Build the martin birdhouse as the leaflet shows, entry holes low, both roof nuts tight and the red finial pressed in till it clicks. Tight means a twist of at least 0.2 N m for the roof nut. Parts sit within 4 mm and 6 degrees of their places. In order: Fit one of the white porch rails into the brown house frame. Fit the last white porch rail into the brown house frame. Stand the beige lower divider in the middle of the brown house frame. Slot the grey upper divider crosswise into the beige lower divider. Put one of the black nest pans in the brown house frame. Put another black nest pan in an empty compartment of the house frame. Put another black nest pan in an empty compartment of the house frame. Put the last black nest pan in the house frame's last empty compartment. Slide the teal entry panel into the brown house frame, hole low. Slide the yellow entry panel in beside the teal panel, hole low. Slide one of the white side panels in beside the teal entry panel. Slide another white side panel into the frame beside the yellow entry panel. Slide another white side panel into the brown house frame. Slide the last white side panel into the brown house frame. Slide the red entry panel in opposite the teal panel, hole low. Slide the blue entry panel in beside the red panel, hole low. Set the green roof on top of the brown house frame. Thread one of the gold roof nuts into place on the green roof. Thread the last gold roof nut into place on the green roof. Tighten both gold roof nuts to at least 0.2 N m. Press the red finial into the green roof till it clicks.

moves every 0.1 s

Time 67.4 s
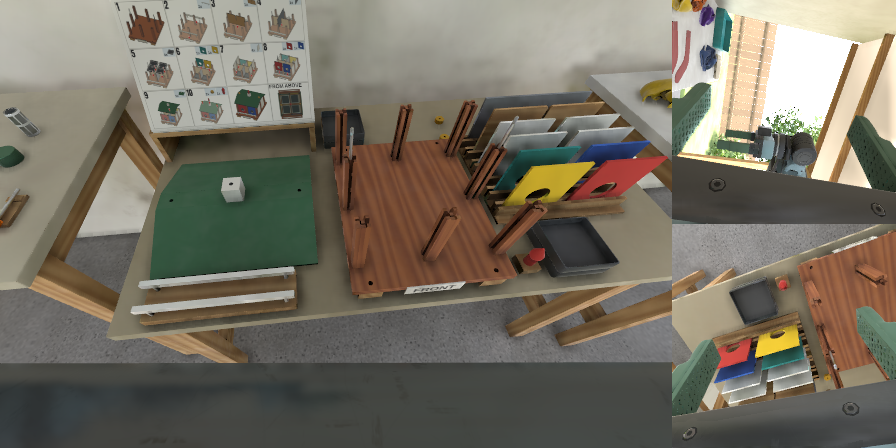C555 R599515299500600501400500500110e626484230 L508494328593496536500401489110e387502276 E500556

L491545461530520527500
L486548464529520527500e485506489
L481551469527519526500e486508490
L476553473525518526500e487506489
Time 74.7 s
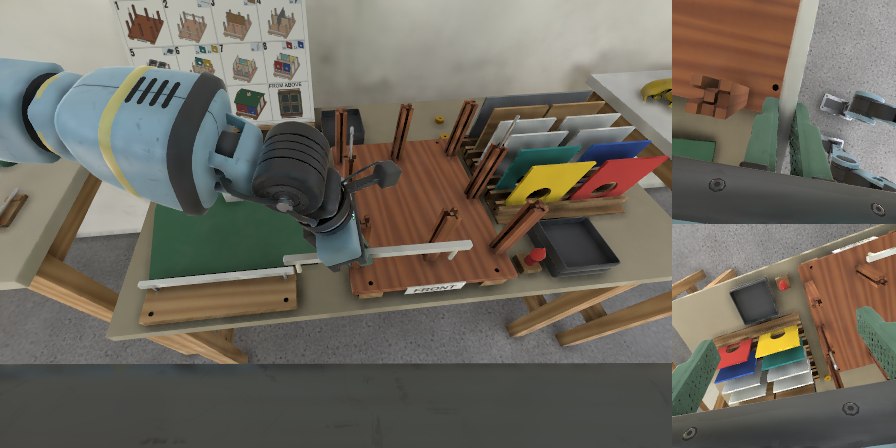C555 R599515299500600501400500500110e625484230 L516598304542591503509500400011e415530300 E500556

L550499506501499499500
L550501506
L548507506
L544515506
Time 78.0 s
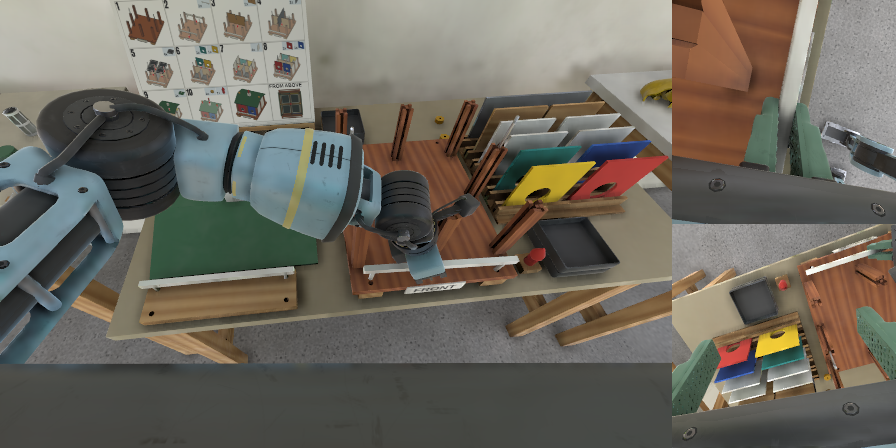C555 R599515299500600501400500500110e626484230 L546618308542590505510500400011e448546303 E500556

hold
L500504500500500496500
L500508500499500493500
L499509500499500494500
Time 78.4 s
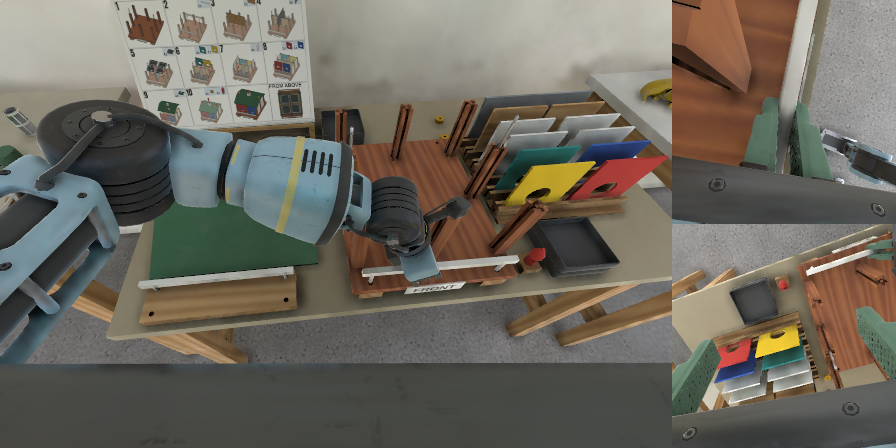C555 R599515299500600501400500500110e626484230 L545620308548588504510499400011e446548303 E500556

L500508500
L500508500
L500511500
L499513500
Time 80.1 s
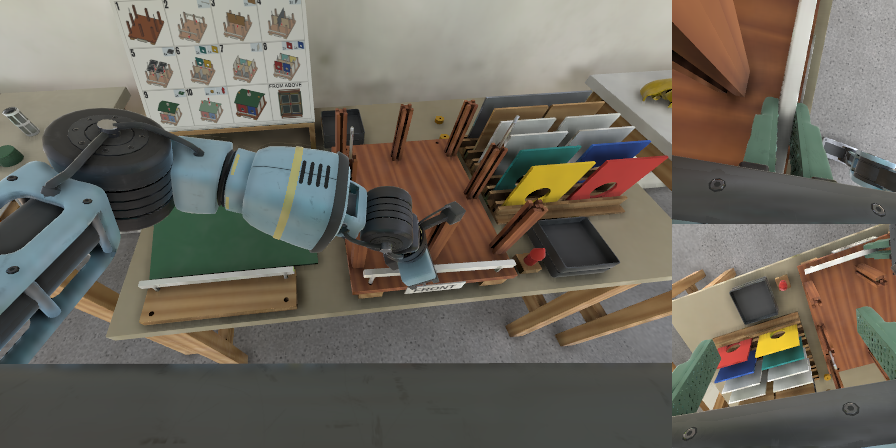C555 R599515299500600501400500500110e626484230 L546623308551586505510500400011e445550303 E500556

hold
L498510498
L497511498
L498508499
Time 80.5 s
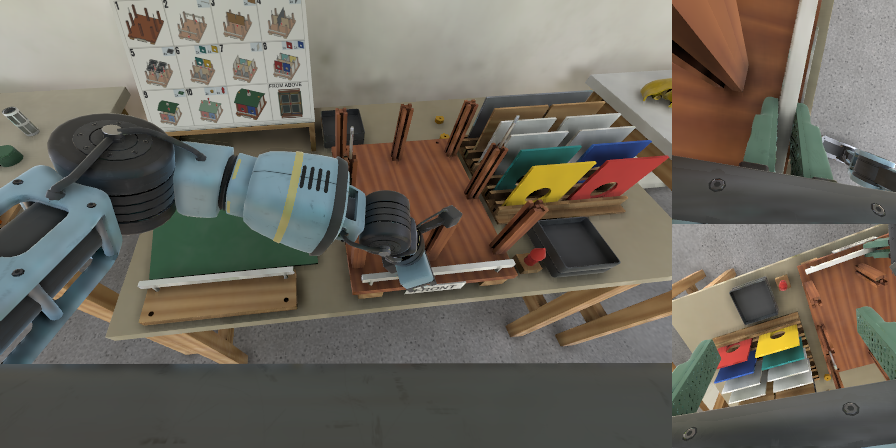C555 R599515299500600501400500500110e626484230 L546625308550586504511499401011e445552302 E500556

L499505499
L499507499
L498508500
L498509500
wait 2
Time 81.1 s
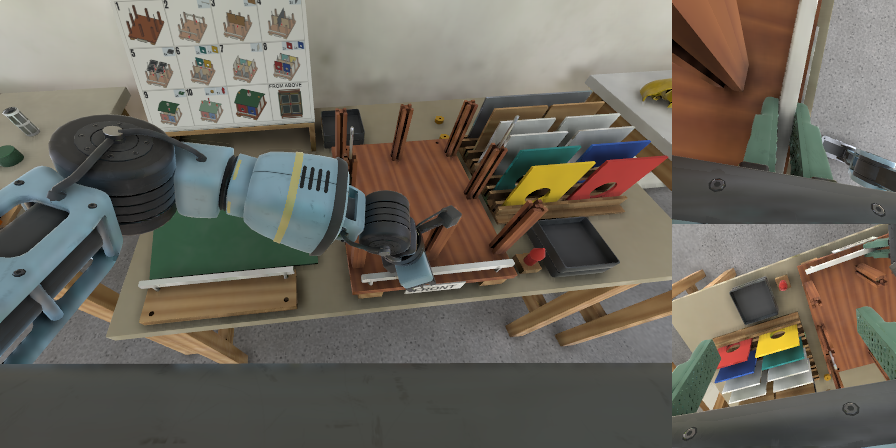C555 R599515299500600501400500500110e626484230 L546625308550586504510499401011e445552303 E500556

L499509499500500501519
hold
hold
L501500501
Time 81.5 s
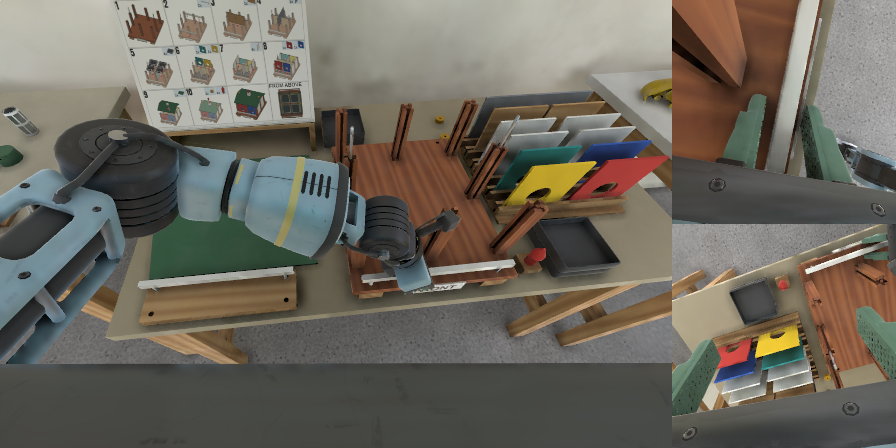C555 R599515299500600501400500500110e626484230 L545628307550587504510499401030e445553302 E500556

L500492501
L501477501
L500463501
L498455500
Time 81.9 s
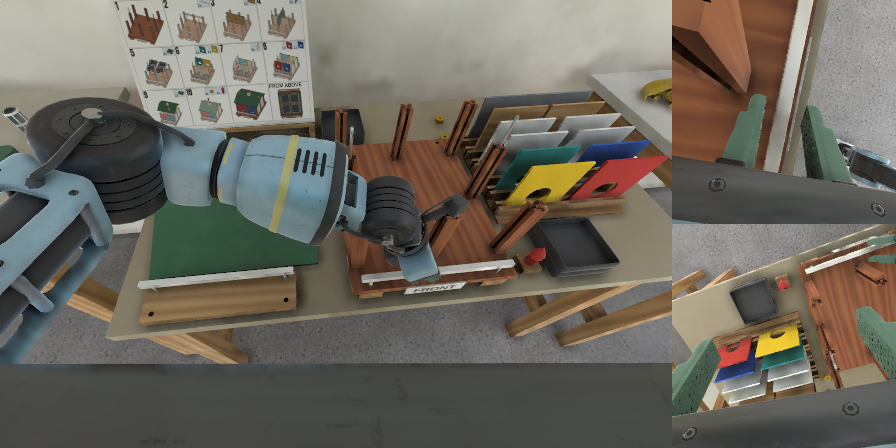C555 R599515299500600501400500500110e625484230 L545616308550587504511499401030e444548303 E500556

L494451500e489468502
L487451501e483467501
L477454501499500500500
L465463500
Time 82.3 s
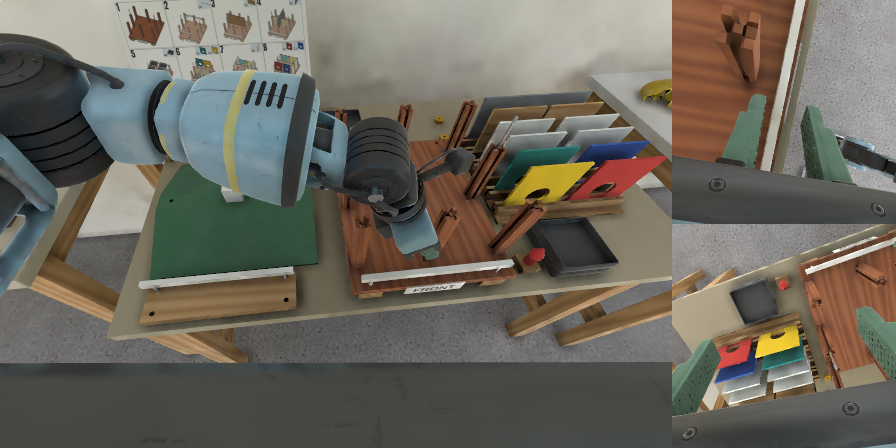C555 R599516299500600501400500500110e626484230 L537596308550587504511499401030e436535304 E500556

L457473500
L451483499500500502500
L447492499500500503500e453490489
L446497499e451494485
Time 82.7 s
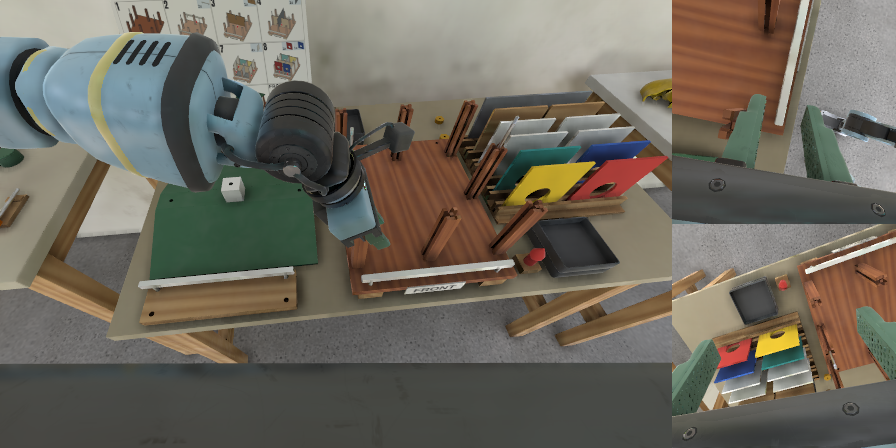C555 R599515299500600501400500500110e626484230 L515588308548588505511499401030e415528301 E500556

L446500499499501502504e450499482
L445501500e451500478
L446502499499500502500
L446500499500500502500
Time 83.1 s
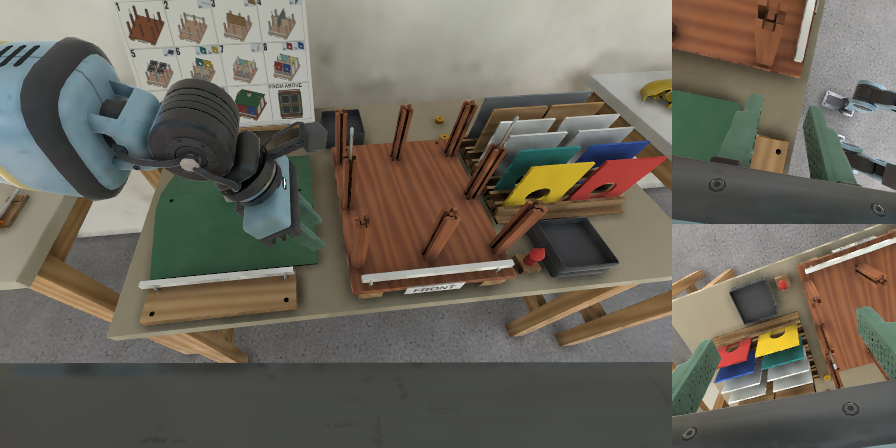C555 R599515299500600501400500500110e626484230 L494588308546589504511499401034e393528291 E500556

L446501499500501502500
L446500499
L446500499499500502500
L446501500500500503500e468502463
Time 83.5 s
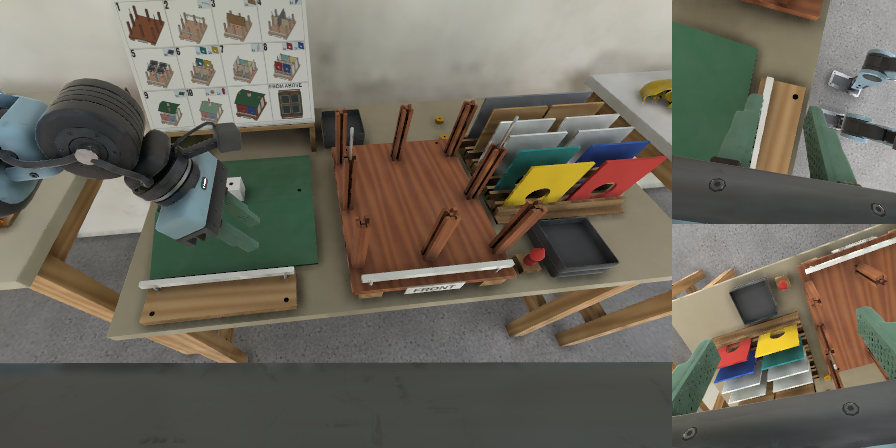C555 R599516299500600501400500500110e626484230 L467588308544590504510499401034e375531276 E500556

L447505500e470503461
L448510499499500502500e474508462
L452520499499500502500e480511467
L458530499
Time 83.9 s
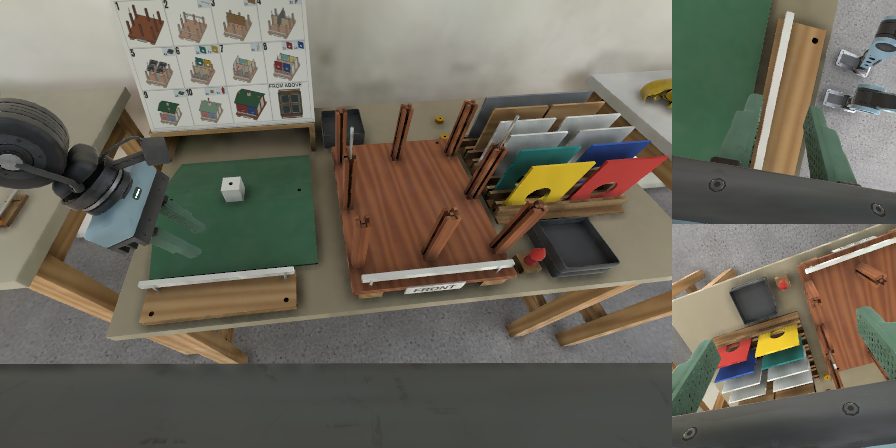C555 R599515299500600501400500500110e626484230 L445594308542591504510499400034e363534259 E500556

L468540499
L479545500
L488544499
L494537499
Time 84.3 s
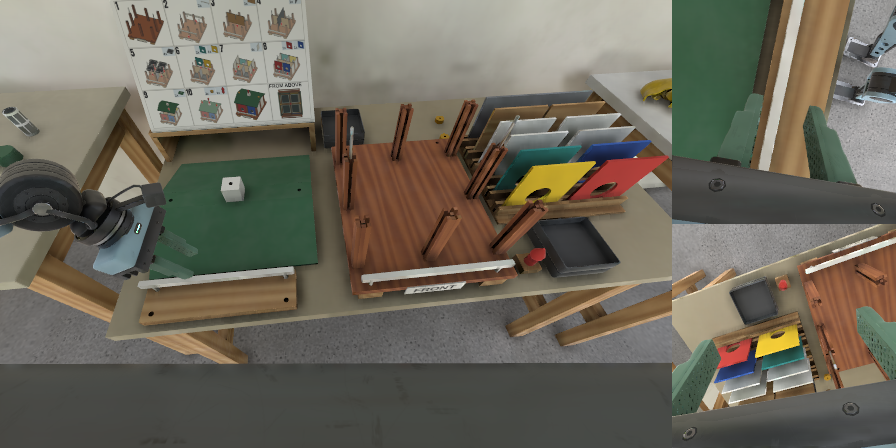C555 R599515299500600501400500500110e626484230 L436613307542591503510499400034e360540254 E500556

L498525500
L500511500
hold
hold
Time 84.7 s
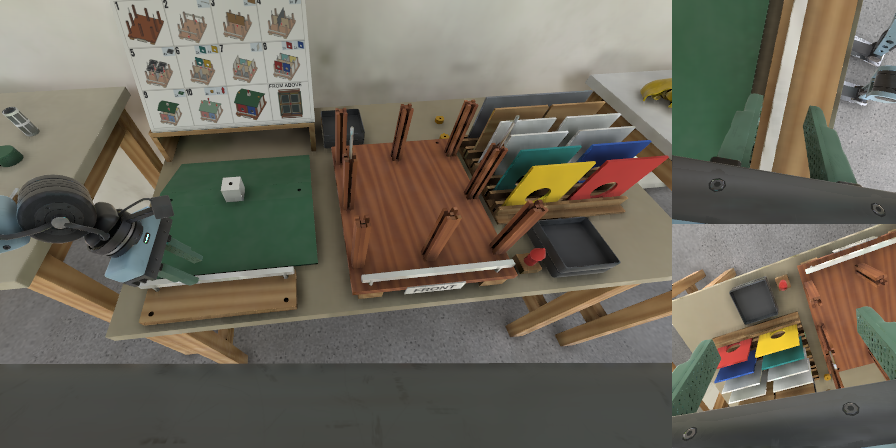C555 R599515299500600501400500500110e626484230 L436618308542591504510499400034e361542255 E500556

L499511500
L499523500e503504506
L500526500
L500523501
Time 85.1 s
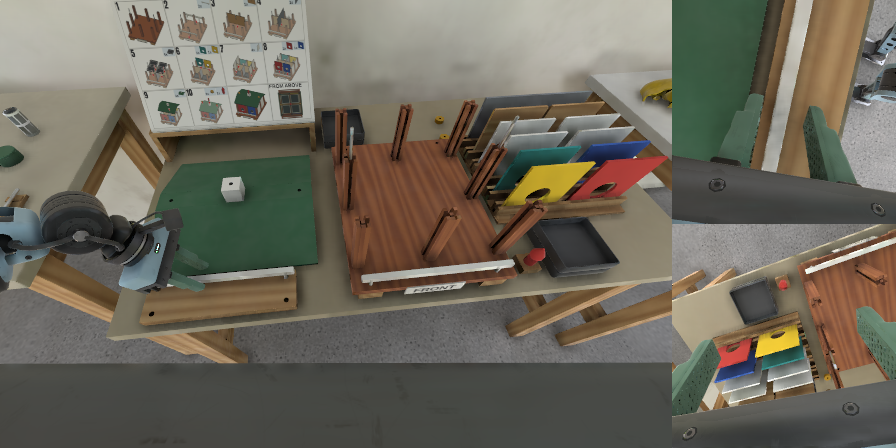C555 R599515299500600501400500500110e626484230 L436627308542591504510499400034e362544257 E500556

L499519500
L500514500
L500508500
hold
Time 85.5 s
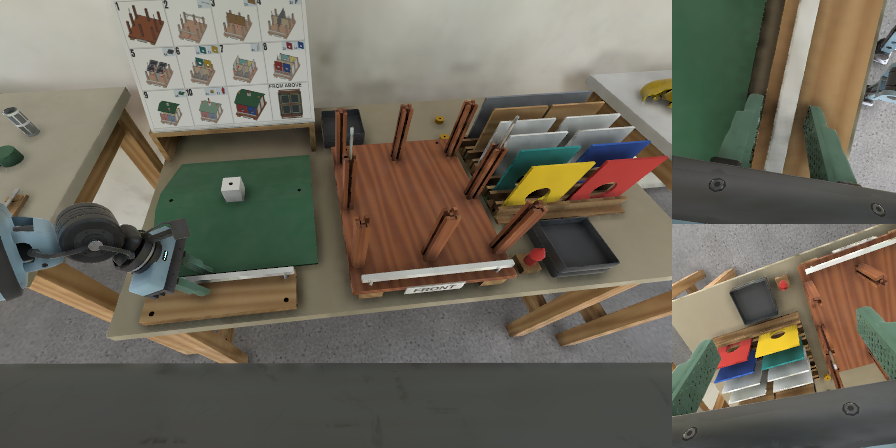C555 R599515299500600501400500500110e626484230 L436632308542591504510499400034e363547259 E500556

hold
L500500500501500500466
hold
hold
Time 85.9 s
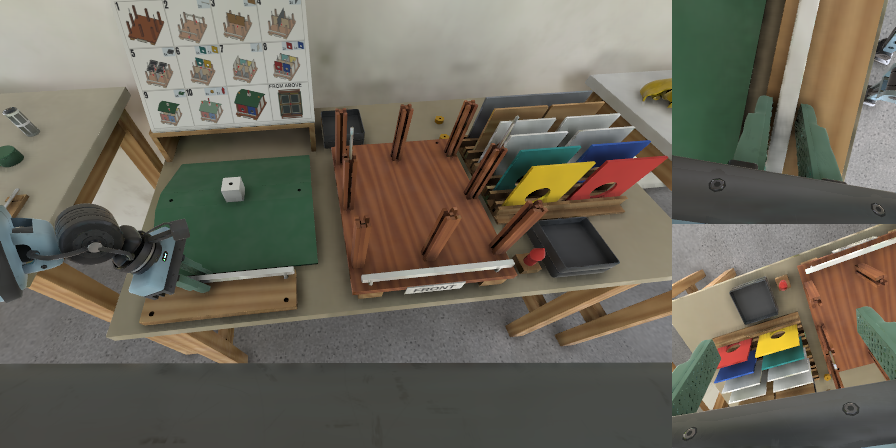C555 R599515299500600501400500500110e626484230 L436632308542591504510500400013e363547258 E500556

hold
hold
hold
L500497500
L500486500
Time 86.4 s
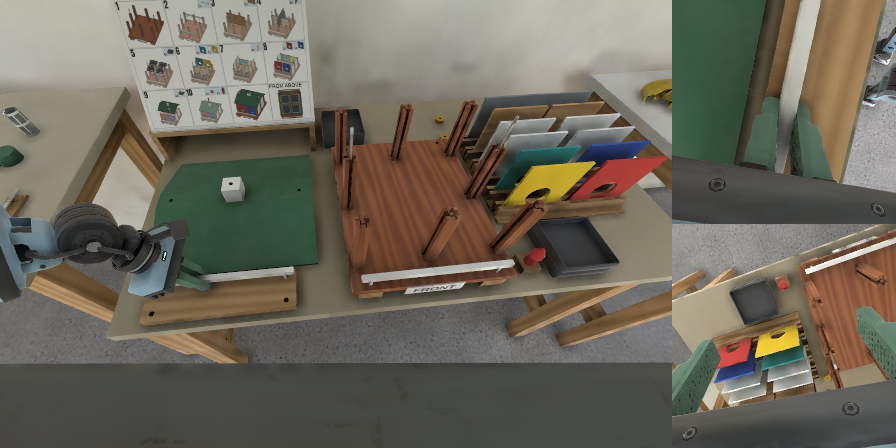C555 R599515299500600501400500500110e626484230 L436631308542591504510500400011e363547258 E500556

L500473501
L501462501
L501454500e495483491
L501451500
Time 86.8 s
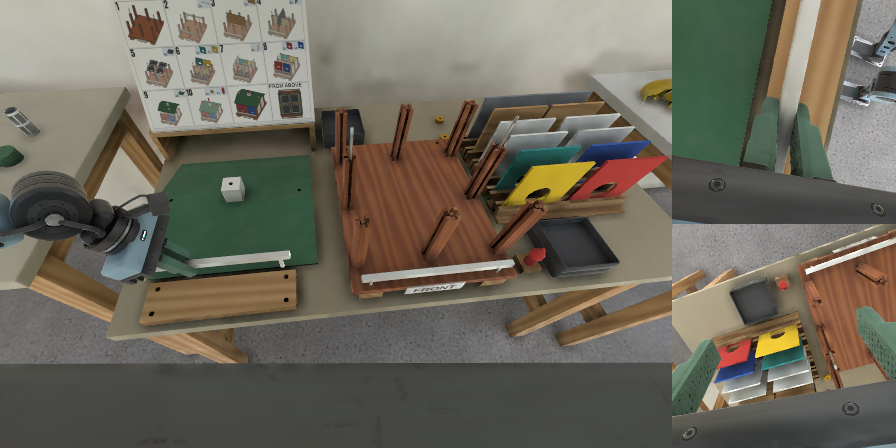C555 R599515299500600501400500500110e626484230 L436616308542591505510501401011e360541254 E500556

L501450501
L500450501
L500450500
L501449501
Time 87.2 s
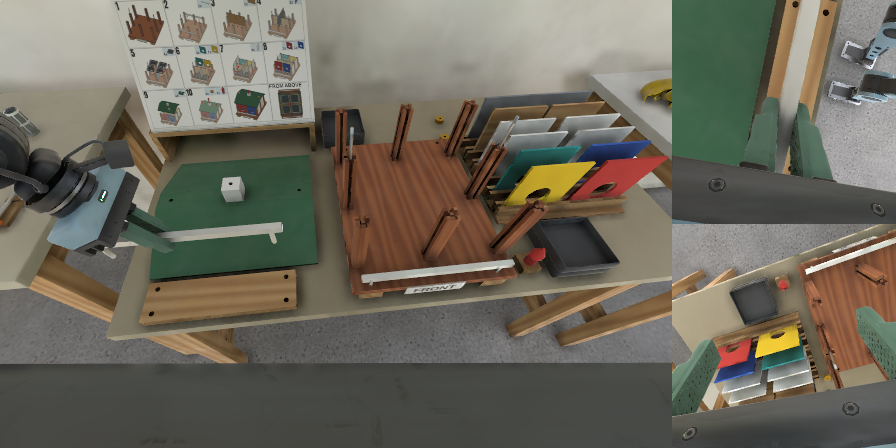C555 R599515299500600501400500500110e626484230 L436590308542591505510501401011e359536251 E500556

L501449501
L501452501e501485501
Re500498499 L501455501e502484502
L501461501
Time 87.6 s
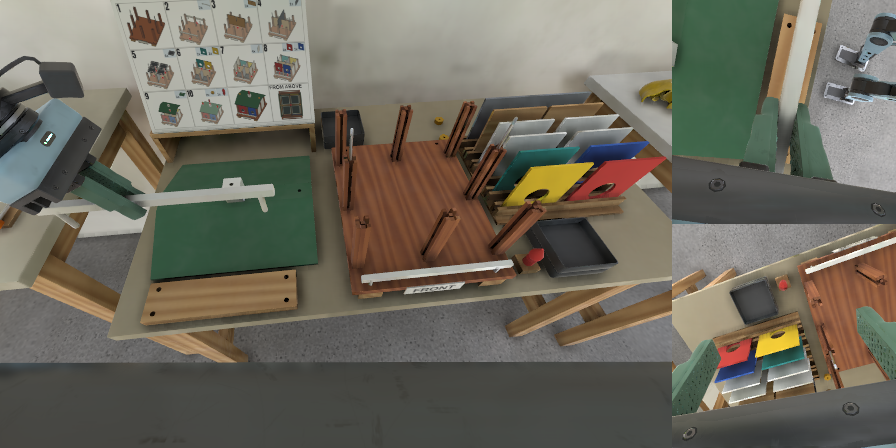C555 R599516299500600501400500500110e626484230 L436570308541591505510500400011e359530251 E500556

L500470500
L500482500
hold
hold
hold
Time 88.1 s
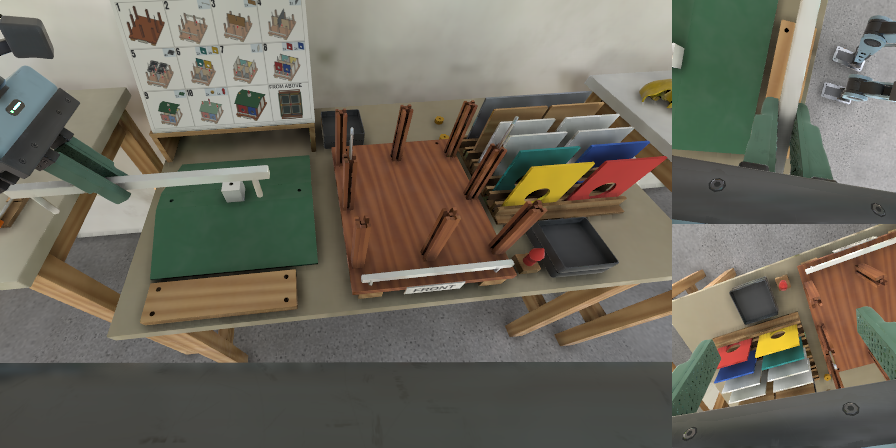C555 R599516299500600501400500500110e626484230 L437564308542591504510500400011e360528252 E500556

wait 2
B501498500
L500500500500500499500 B503495501
L501500501 B506491502
B508487502
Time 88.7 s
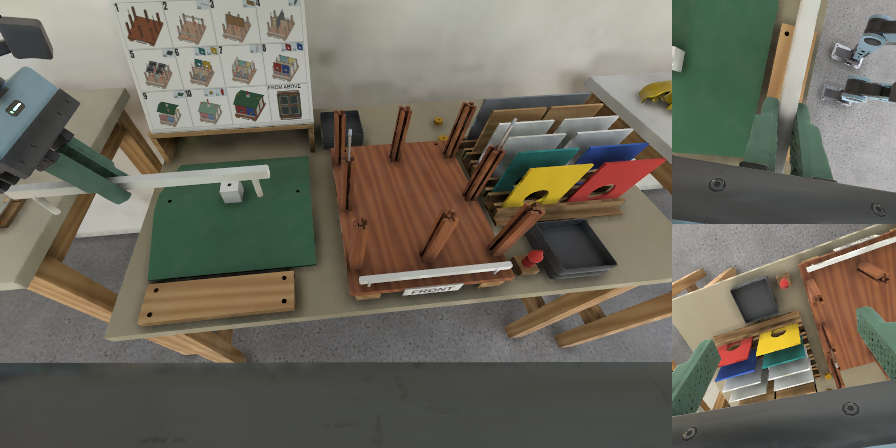C555 R599516299500600501400500500110e626484231 L437564308542590504510500400011e361528252 E500556

B510484502
B512481503
B514478504
B515475504
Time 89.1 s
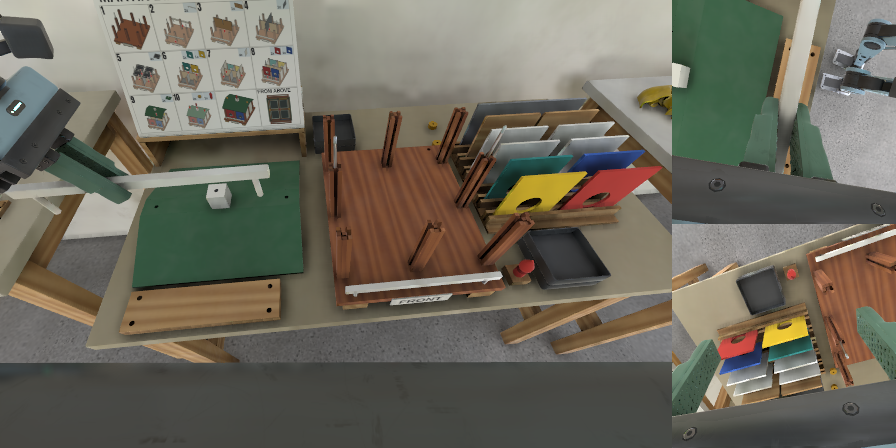C555 R599516299500600501400500500110e627484231 L437564308542590504510500400011e361528252 E500556

B517472504
B519470504
B520468505
B521466506
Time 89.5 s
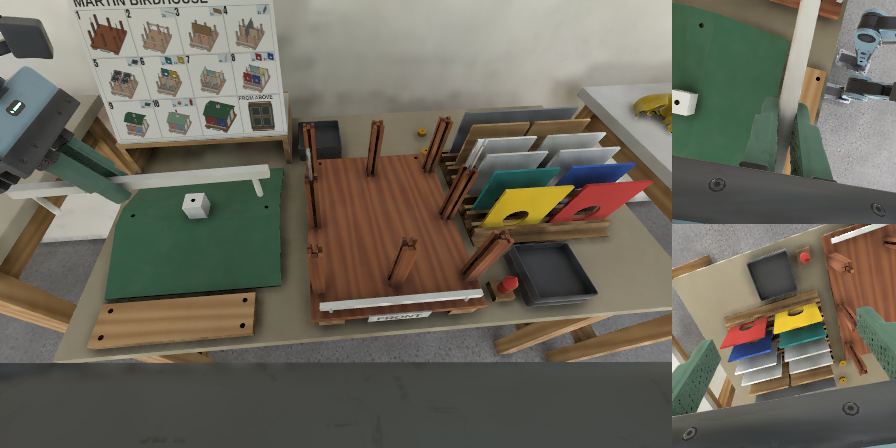C555 R599516299500600501400500500110e626484230 L437564308542590504510500400011e360528252 E500556

B522464506
B523463505
B523463505
B523463506
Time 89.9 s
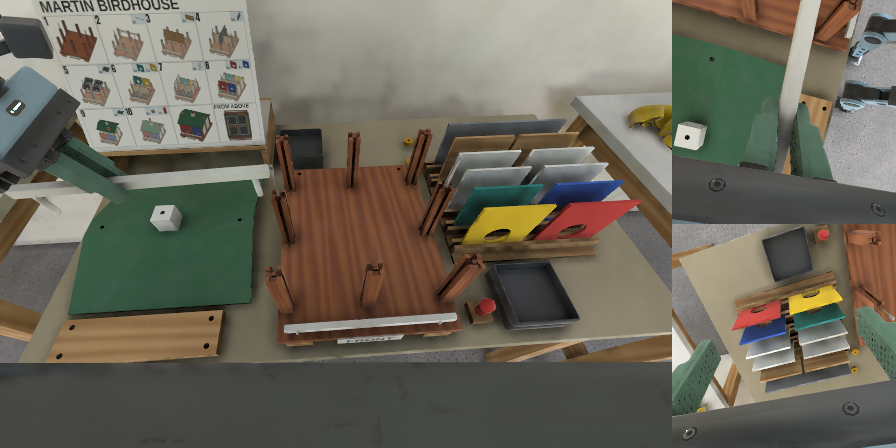C555 R599516299500600501400500500110e625484230 L437564308542591504510500400011e360528251 E500556

B524462506
B524462506
B523463506
B522464506
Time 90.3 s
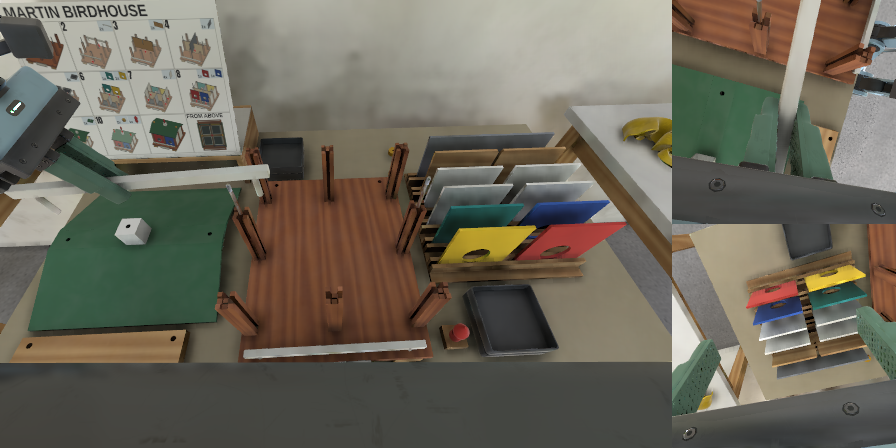C555 R599516299500600501400500500110e625484230 L437564308542591504510500400011e360528251 E500556

B522466505
B520468505
B519469505
B518471505
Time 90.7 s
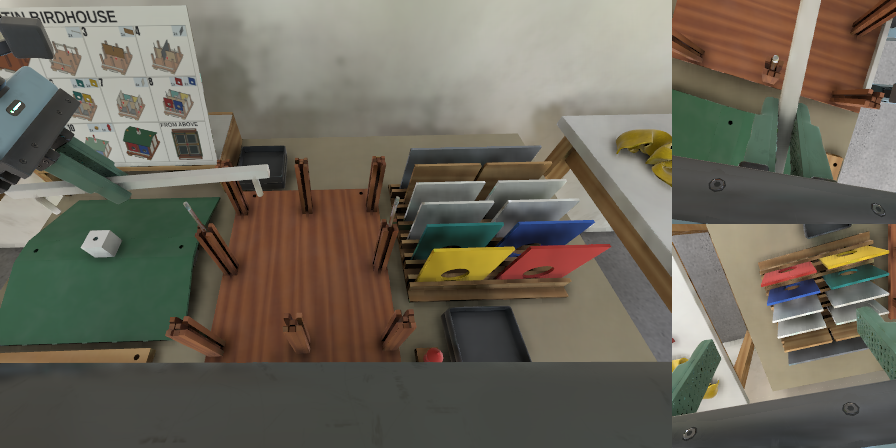C555 R599516299500600501400500500110e625484230 L437564308542591504510500400011e360528251 E500556

B517474504
B514477503
B512480503
B510483503
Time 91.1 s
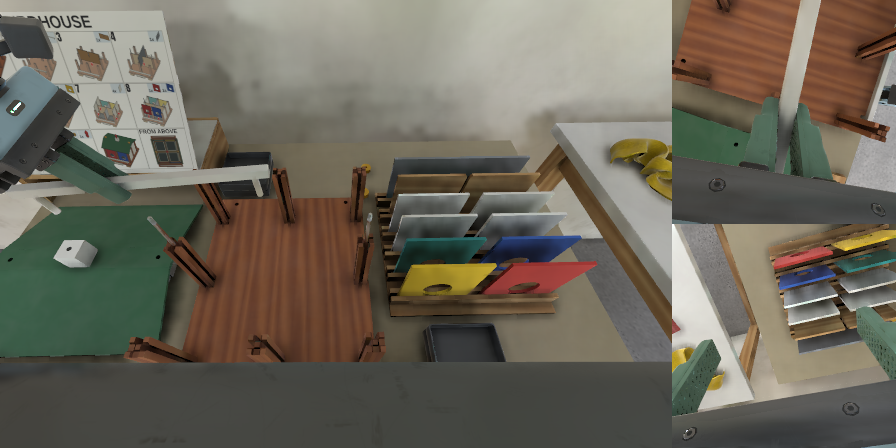C555 R599516299500600501400500500110e625484230 L437564308542591504510500400011e360528251 E500556

B509486502
B507490501
B504494501
hold
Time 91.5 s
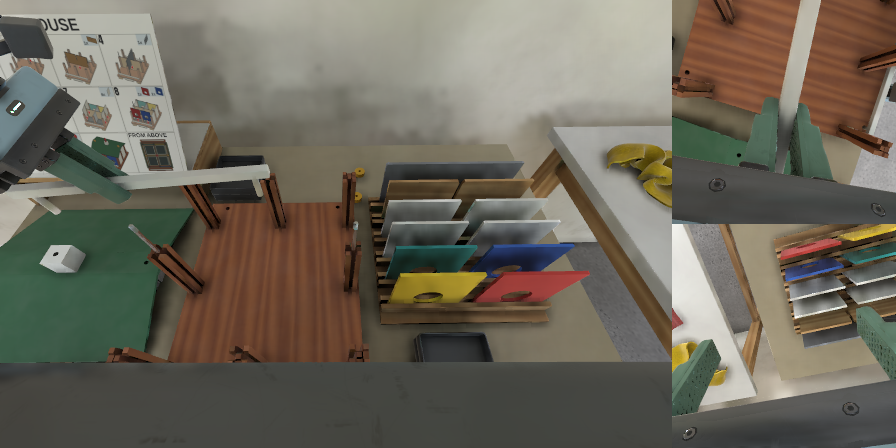C555 R599516299500600501400500500110e625484230 L436564308542591504510500400011e360528251 E500556

L499500499500500500500
L499500499
hold
hold
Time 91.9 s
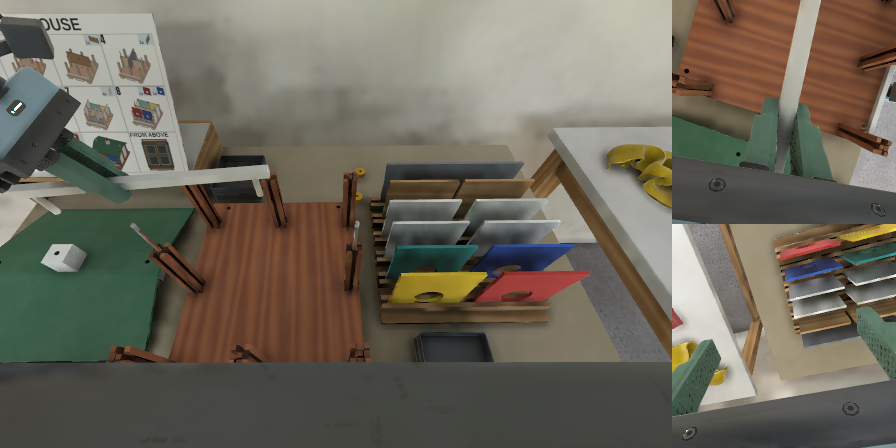C555 R599516299500600501400500500110e626484230 L437564308542591504510500400011e360528252 E500556

hold
hold
L507500512500501500500
L516500527500502500500
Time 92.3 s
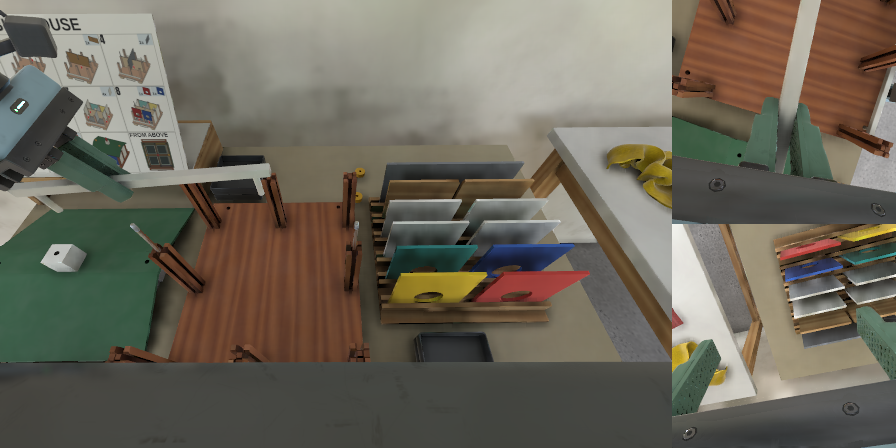C555 R599516299500600501400500500110e626484230 L438564310542591504509500400011e361528254 E500556

L523501537500502500500
L526501542501502500500
L527501545501502500500e530492541
L527502546501503500500e534492541
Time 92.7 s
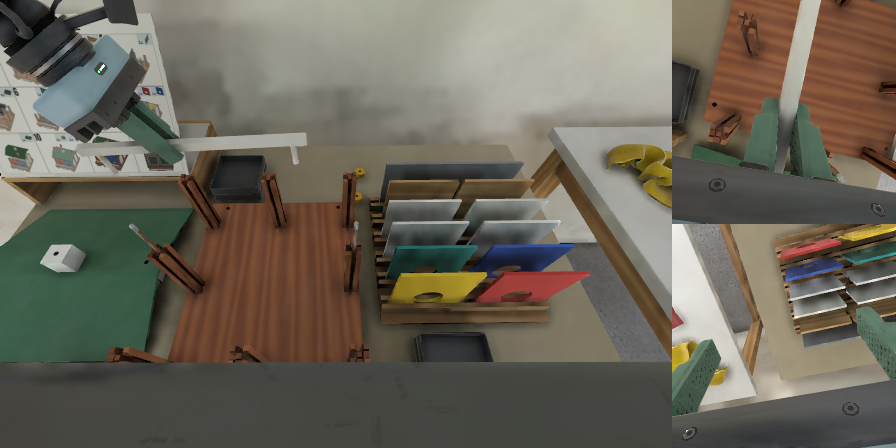C555 R599516299500600501400500500110e625484230 L447564325542591502506500400011e372524272 E500556

L527507546501503500500
L526516543500503500500
L523528538
L518537531501501500500
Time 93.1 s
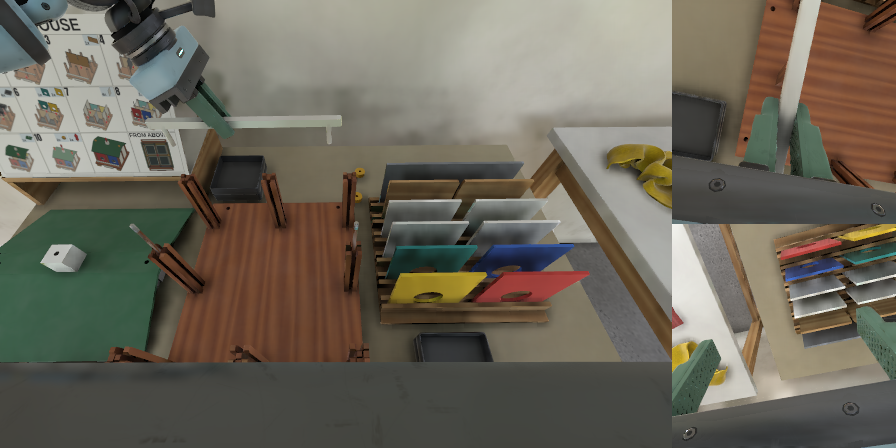C555 R599516299500600501400500500110e625484230 L461571347542591499501499400011e388527287 E500556

L511545521
L507552513e511520509
L502555506501500500500e506523506
L499554501e503525503
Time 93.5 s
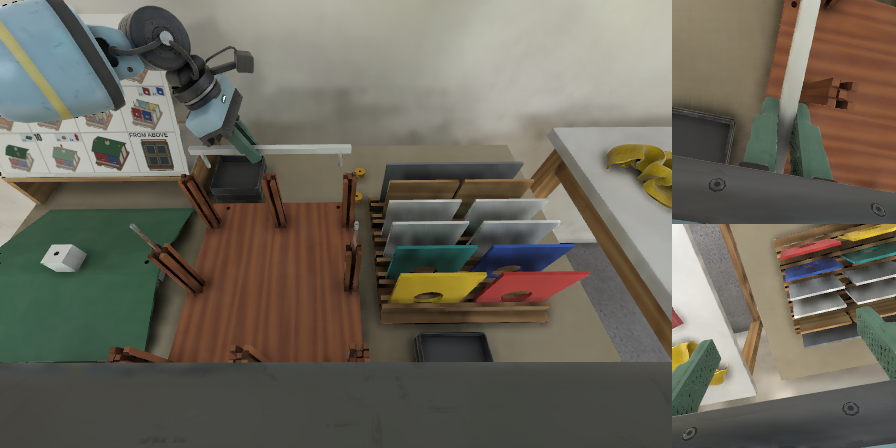C555 R599516299500600501400500500110e625484230 L464592353542591500500500400011e394536292 E500556

L499553499
L499549500
L499545499
L500533500
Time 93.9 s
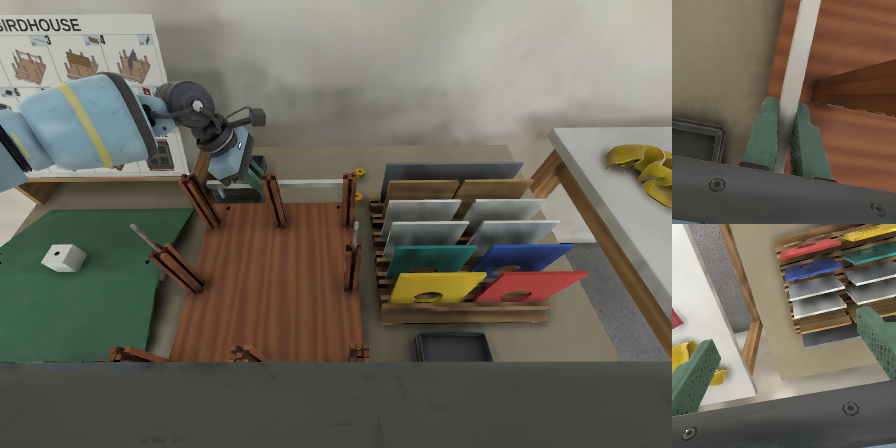C555 R599516299500600501400500500110e626484230 L464615354542591500500500400011e396547293 E500556

L500518499
hold
hold
hold
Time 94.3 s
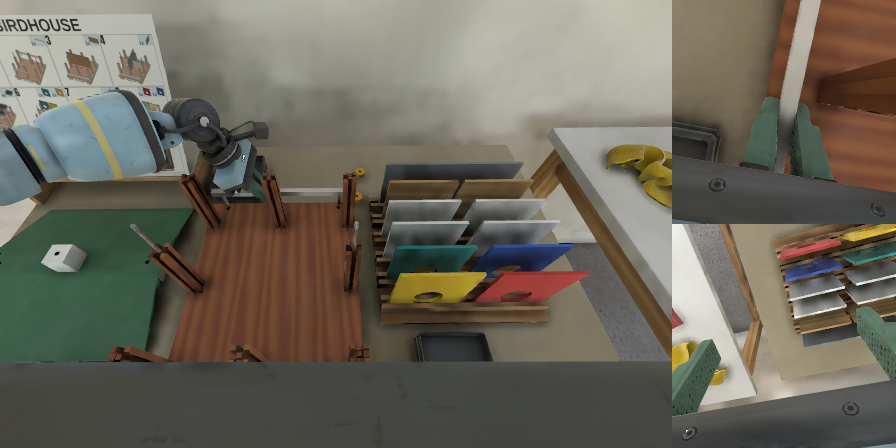C555 R599516299500600501400500500110e626484230 L464620353542591501500500400011e397550293 E500556

L499504501500500501500
L498508501
L498508500
L499507500
